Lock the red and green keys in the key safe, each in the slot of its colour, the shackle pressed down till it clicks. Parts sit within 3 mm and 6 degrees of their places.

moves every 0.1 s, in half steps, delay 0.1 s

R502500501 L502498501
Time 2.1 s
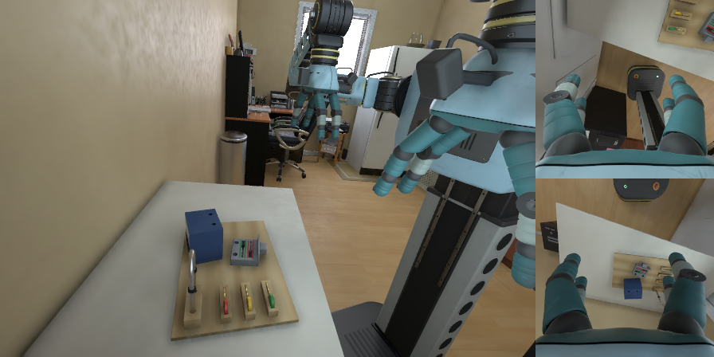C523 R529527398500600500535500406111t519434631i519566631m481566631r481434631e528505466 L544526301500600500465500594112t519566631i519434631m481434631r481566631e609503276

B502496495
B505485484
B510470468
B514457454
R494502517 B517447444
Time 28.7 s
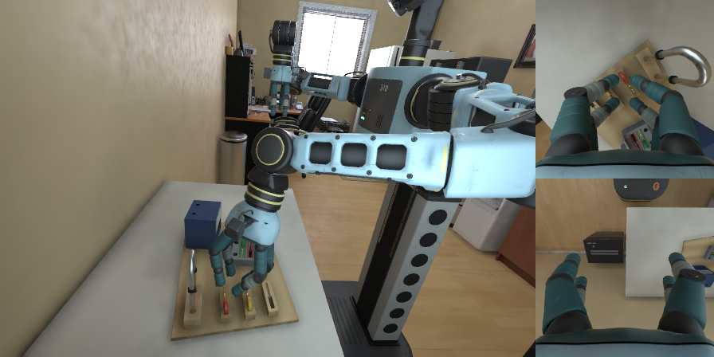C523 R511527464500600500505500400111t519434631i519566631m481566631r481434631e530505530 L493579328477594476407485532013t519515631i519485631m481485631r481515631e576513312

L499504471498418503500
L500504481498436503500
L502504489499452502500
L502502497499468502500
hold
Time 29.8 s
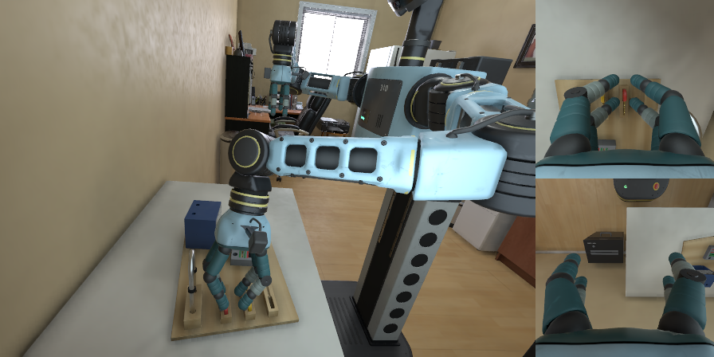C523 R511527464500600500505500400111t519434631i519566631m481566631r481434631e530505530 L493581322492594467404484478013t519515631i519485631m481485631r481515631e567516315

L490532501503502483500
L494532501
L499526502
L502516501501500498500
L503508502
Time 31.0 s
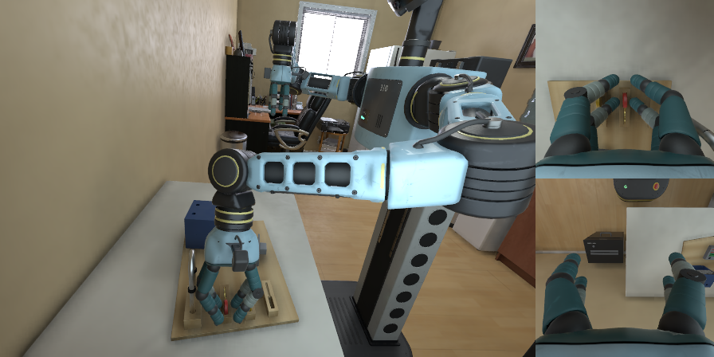C523 R511527464500600500505500400111t519434631i519566631m481566631r481434631e530505530 L491588322501595469403494479013t519515631i519485631m481485631r481515631e563518318

Lt500495500i500505500m500506500r500496500
Lt500495500i500505500m500506500r500496500
Lt500495500i500505500m500506500r500496500
Lt500495500i500505500m500501500r500501500
L502492501t500499499i500502499m500504498r500497499
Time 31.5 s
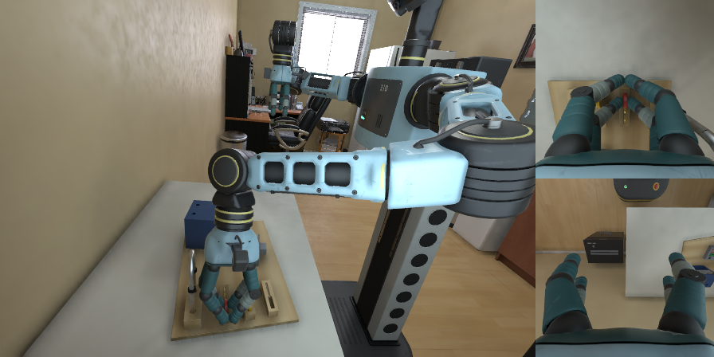C523 R511527464500600500505500400111t519434631i519566631m481566631r481434631e530505530 L491588322500595469403493479000t519507631i519492631m481491632r481511632e563518318

L502482501t500496497i500507496m500509495r500492496
L504468500499500506500t500494496i500511494m500514493r500486494
L511456502497500517500t500493496i500511494r500486494
L515452521495504516500m500513494
L515456555494510501500t500494497
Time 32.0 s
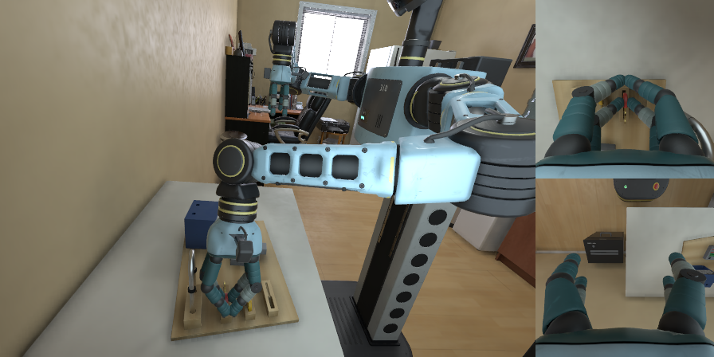C523 R511527464500600500505500400111t519434631i519566631m481566631r481434631e530505530 L492582323495594467403487479000t519506630i519494630m481493631r481510631e567516316

L513466588495514485500e458496521
L510476615495516473500e431502539
L511486622495516471500
L511492618494516472500
L512498602493514477500
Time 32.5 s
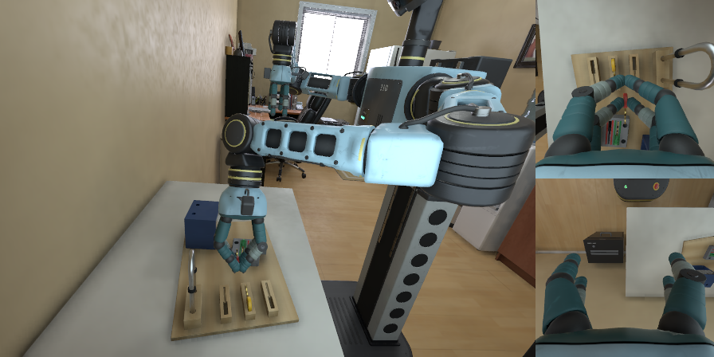C523 R510527464500600500505500400111t519434631i519566631m481566631r481434631e530505530 L494577343504593464401500490000t519506630i519494630m481493631r481510631e556517321

L511502585494512480500
L509506565495510482500
L505508548495510485500
L504508531
L502504515499504494500
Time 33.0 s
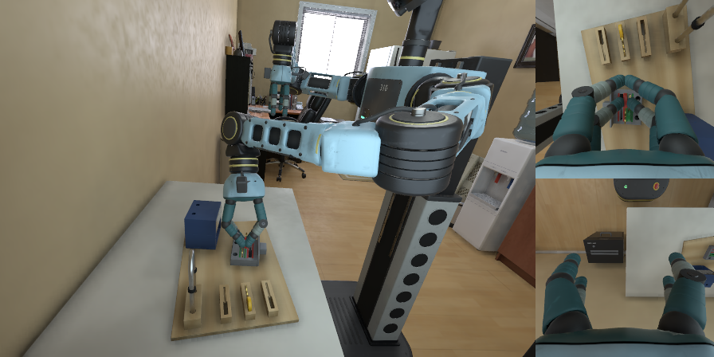C523 R511527464500600500505500400111t519434631i519566631m481566631r481434631e530505530 L496578356512591460401512497000t519506630i519494630m481493631r481510631e548519329

L503502507
hold
hold
hold
L506508501501500498500
L511518502504500498500
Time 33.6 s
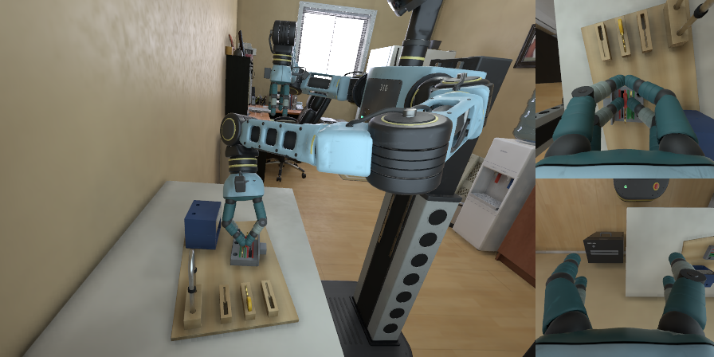C523 R511527464500600500505500400111t519434631i519566631m481566631r481434631e530505530 L496579357513591460401513498000t519506630i519494630m481493631r481510631e547519330

L512526503
L511528502
L509526501
L507522500
L504514500
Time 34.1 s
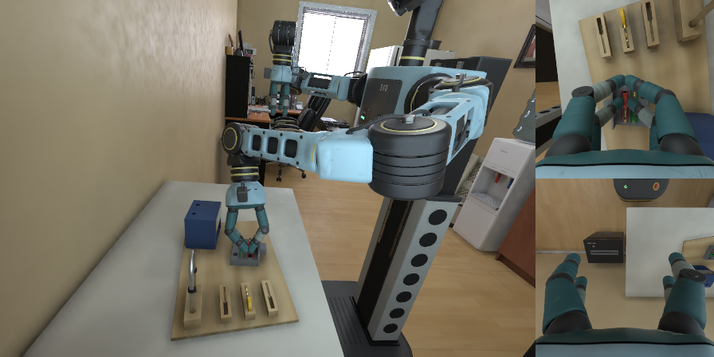C523 R511527464500600500505500400111t519434631i519566631m481566631r481434631e530505530 L497584357514591461401514498000t519506630i519494630m481493631r481510631e548521330

hold
hold
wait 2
Lt500495498i500509496m500511495r500488495
Lt500500499i500503498m500505497r500494497
Lt500505501i500496501m500498500r500500499
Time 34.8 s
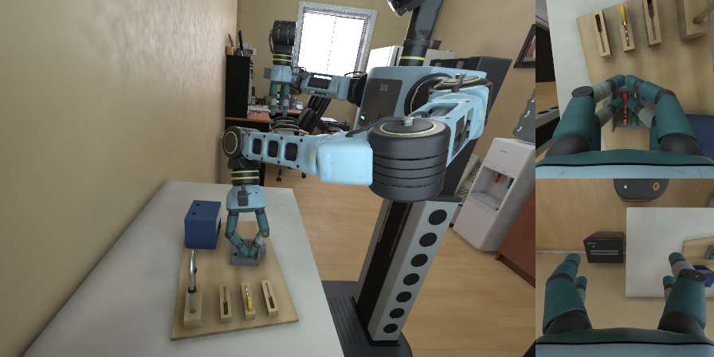C523 R511527464500600500505500400111t519434631i519566631m481566631r481434631e530505530 L498585357514591461401514498000t519506630i519494630m481493631r481510631e548522330

Lt500506501i500494501m500495500r500502500
Li500494501m500495500
Lr500502501
L502494501m500497500r500501500
L500482500
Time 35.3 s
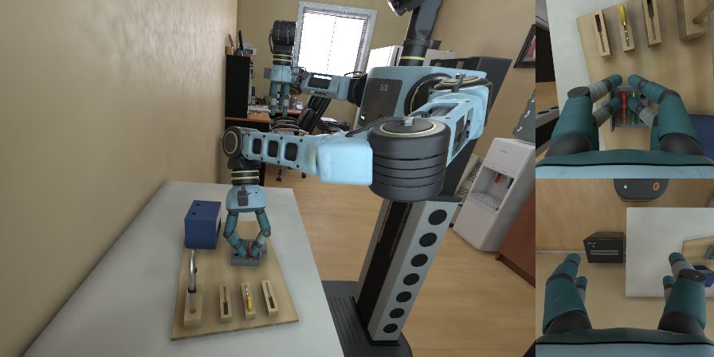C523 R511527464500600500505500400111t519434631i519566631m481566631r481434631e530505530 L498585357514591461401514498008t519512631i519488631m481488631r481512631e548521330

L497470501
L497460501m500501500
L499458502
L500464500
L502474501
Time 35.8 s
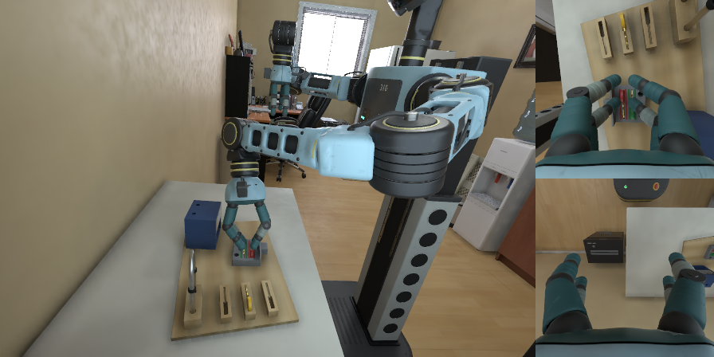C523 R511527464500600500505500400111t519434631i519566631m481566631r481434631e530505530 L497580357514591461401514498008t519512631i519488631m481487631r481512631e548520329

hold
hold
hold
hold
L504498500503486502500t500507500i500494500m500494500r500506500
L506498501508470503500t500514500i500486500m500486500r500514500
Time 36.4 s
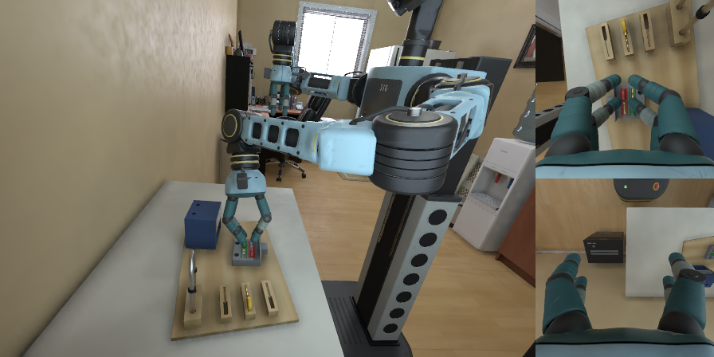C523 R511527464500600500505500400111t519434631i519566631m481566631r481434631e530505530 L497577357514591461401514498008t519512631i519488631m481488631r481512631e548519329

L516498505515444507500
L524500510520420513500i500491500r500509500
L535500515523400519500
L545500519526388523500
L550500522522380528500
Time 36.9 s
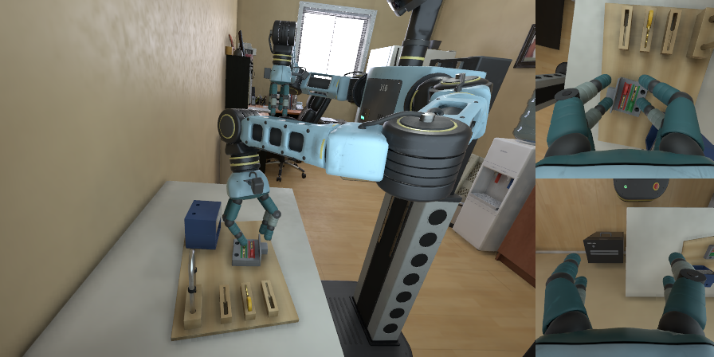C523 R511527464500600500505500400111t519434631i519566631m481566631r481434631e530505530 L501577359520596480411509455035t519526631i519474631m481474631r481526631e554520324

L552502523519378531500
L552504523513380532500e579484450
L547506523509386531500e574484457
L542508519505396529500
L533514518502410527500
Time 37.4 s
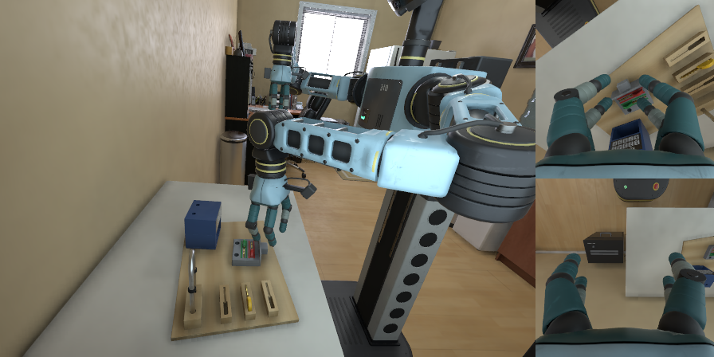C523 R511527464500600500505500400111t519434631i519566631m481566631r481434631e530505530 L509578363506600500463502407036t519526631i519474631m481474631r481526631e566519316

L520528513500436519500
L507542507500460512500
L498548503
L494548501
L494540501
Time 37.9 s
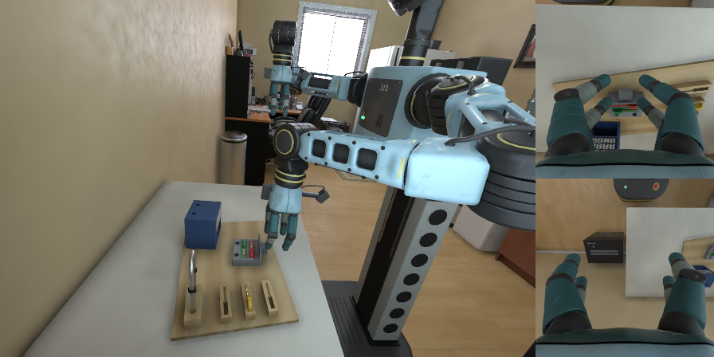C523 R511527464500600500505500400111t519434631i519566631m481566631r481434631e530505530 L512584365493600500506500400036t519526631i519474631m481474631r481526631e572519314

L497532501
L500520500
hold
hold
hold
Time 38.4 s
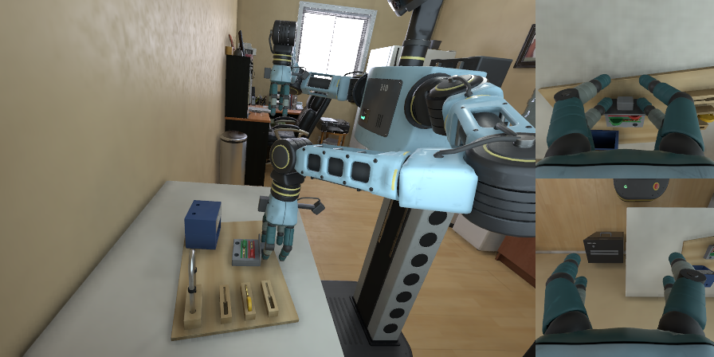C523 R511527464500600500505500400111t519434631i519566631m481566631r481434631e530505530 L511590365493600500507500400036t519526631i519474631m481474631r481526631e571522315

hold
Lt500495500i500505500m500505500r500495500
hold
Li500505500
Lt500496500i500505500m500504500r500495500
Lt500496500i500505500m500504500r500495500
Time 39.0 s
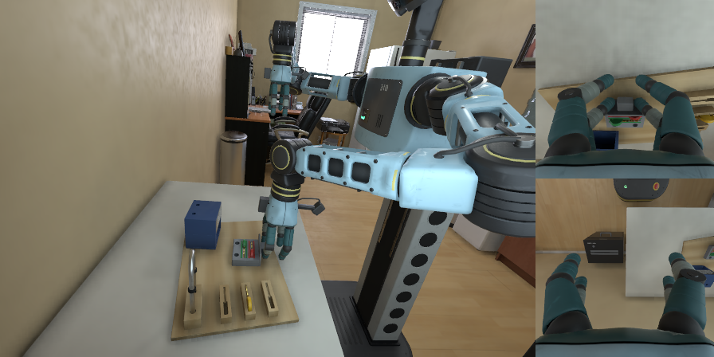C523 R511527464500600500505500400111t519434631i519566631m481566631r481434631e530505530 L511590365493600500507500400025t519521631i519479631m481479631r481521631e571522315

Lt500496500i500505500m500504500
Lt500496500i500505500m500504500r500495500
Lt500496500i500505500m500499500r500501500
Lt500496500i500505500m500499500r500501500
Lt500496500i500505500
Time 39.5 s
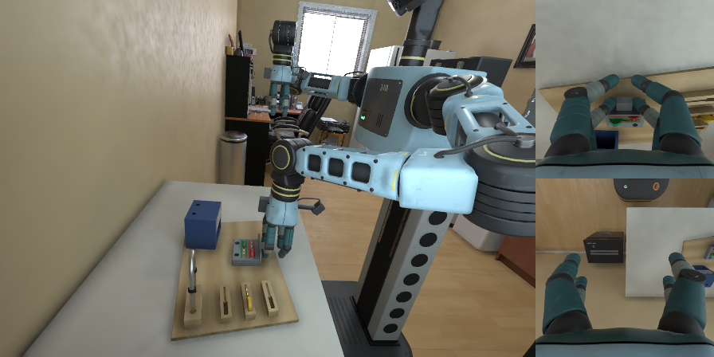C523 R511527464500600500505500400111t519434631i519566631m481566631r481434631e530505530 L511590365493600500507500400012t519514631i519486631m481480631r481519631e571522315

Lt500496500i500505500
Lt500496500i500505500
Lt500496500i500505500
Lt500496500i500505500
Lt500495500i500504500
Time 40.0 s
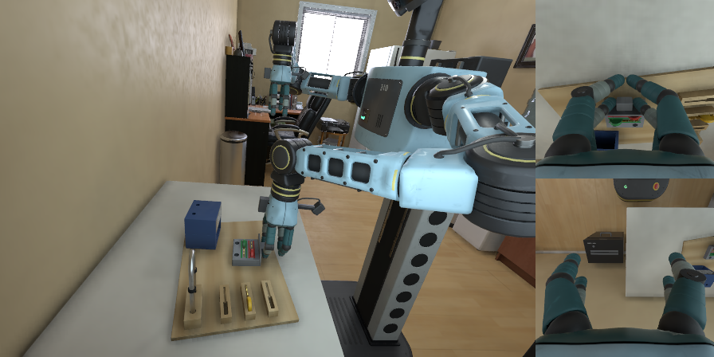C523 R511527464500600500505500400111t519434631i519566631m481566631r481434631e530505530 L511590365493600500507500400000t519509631i519493631m481480631r481520631e571522315

Lt500497500i500501500m500501500r500499500
Lt500495498i500509496m500510497r500489497
Lt500497500i500503499m500505500r500495500
Lt500497499i500505498m500503499r500496499
Lt500489495i500517492m500516494r500484494
L502494501t500482489i500528482m500527486r500472486
L502482501t500479487i500532478m500532483r500468482
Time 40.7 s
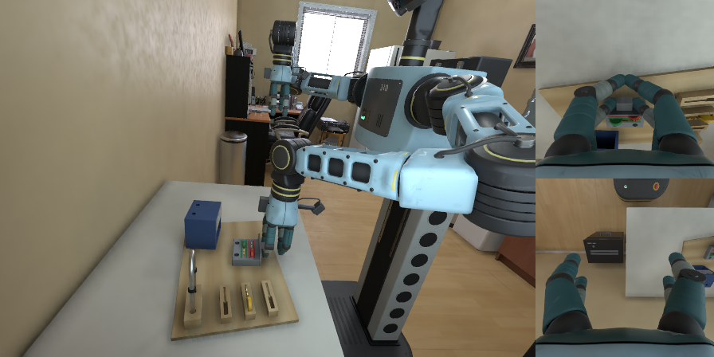C523 R511527464500600500505500400111t519434631i519566631m481566631r481434631e530505530 L511590365493600500507500400000t519506631i519495631m481482631r481517631e571522315

L502468501i500531477
L502458501m500531483
L496460510498500503500i500531478
L489466529499502509500
L481478545500504512500
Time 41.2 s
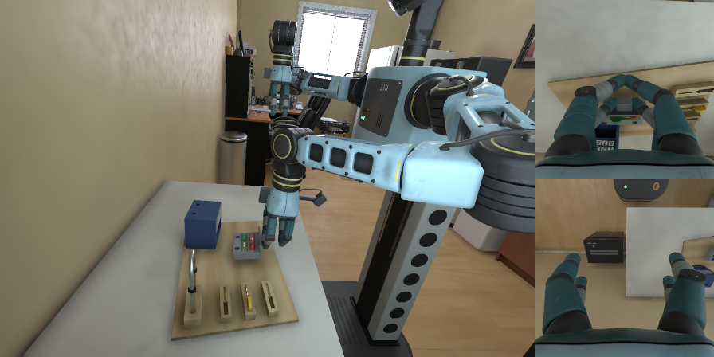C523 R511527464500600500505500400111t519434631i519566631m481566631r481434631e530505530 L511584366492600499506500400000t519505630i519495631m481483630r481516631e570520315

L477492556500504514500
L475502555499504513500
L479508548500504512500
L486512538501504510500
L490512527500502507500
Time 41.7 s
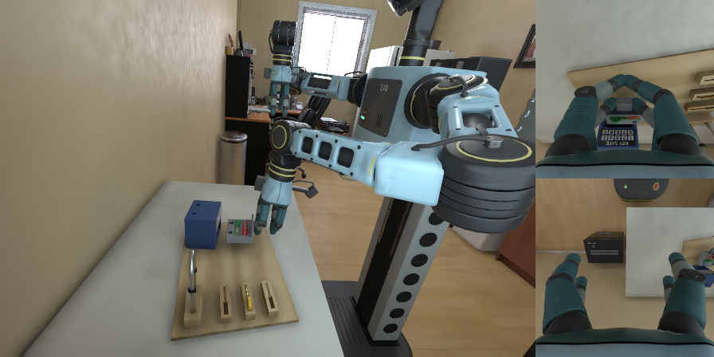C523 R511527464500600500505500400111t519434631i519566631m481566631r481434631e530505530 L506584376484599499504500400000t519505630i519495631m481483630r481516631e564524318

L497512517500502507500
L499506509
hold
hold
hold
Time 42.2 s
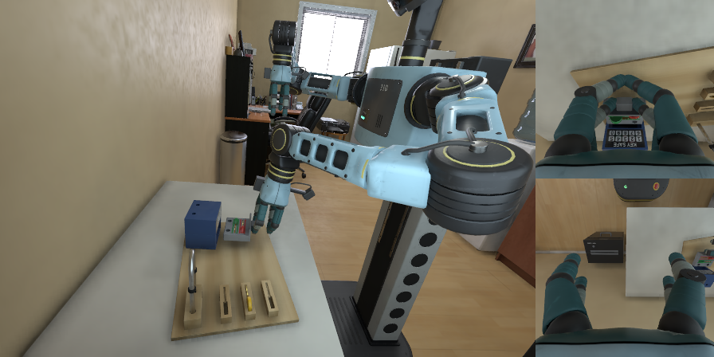C523 R511527464500600500505500400111t519434631i519566631m481566631r481434631e530505530 L505586378481598500503500400000t519505630i519495631m481483630r481516631e563525319

L497508498500502500500
L490516496501502498500
L483518497e489500507
L478514498501502498500
L475506498
L472502499
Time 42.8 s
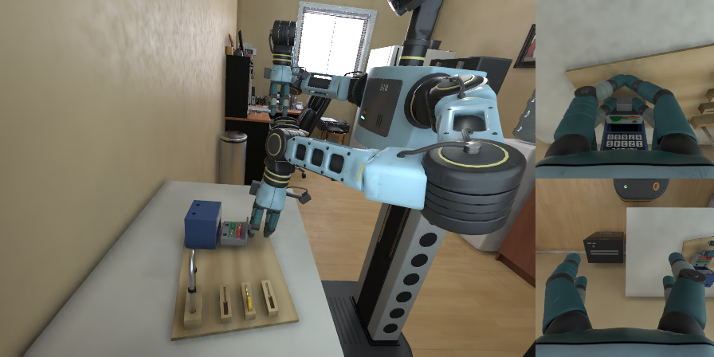C523 R511527464500600500505500400111t519434631i519566631m481566631r481434631e530505530 L502588378482598500502501400000t519505630i519495631m481483630r481516631e562525320

L469500500
L464500501
L462502500
L462504500
L464504501
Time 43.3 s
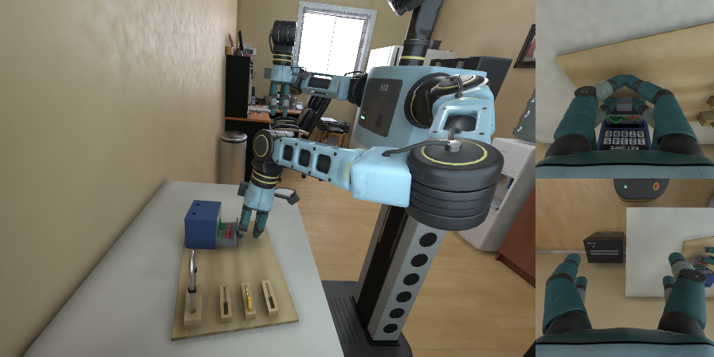C523 R511527464500600500505500400111t519434631i519566631m481566631r481434631e530505530 L496589377483599501501501400000t519505630i519495631m481483630r481516631e558526323

L467502500
L467498500
L469498500
L471498501
L477498500
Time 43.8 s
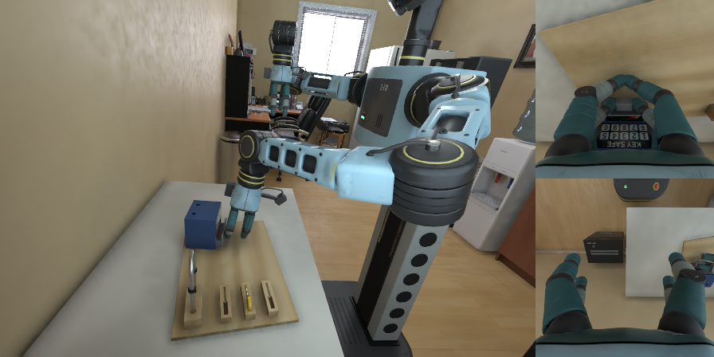C523 R511527464500600500505500400111t519434631i519566631m481566631r481434631e530505530 L488590377483599501501501400000t519505630i519495631m481483631r481516631e554527326

L484498499
hold
hold
hold
hold
